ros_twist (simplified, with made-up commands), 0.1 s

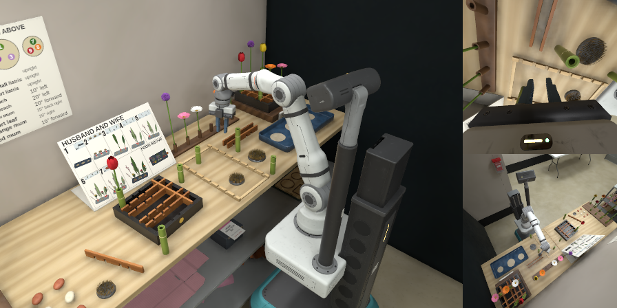R 594 -34 133, -3 11 -99, -93 -37 -1, 25. Base. Camera -425 988 1034, 56 -59 -58, -74 -67 -2

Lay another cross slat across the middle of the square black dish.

twist: {linear: {x: 0.016, y: -0.257, z: -0.048}, angular: {x: -0.29, y: -0.06, z: -0.97}}
gripper: {position: 0.025}
cmd_vel: {linear: {x: 0.000, y: 0.000}, angular: {z: 0.00}}
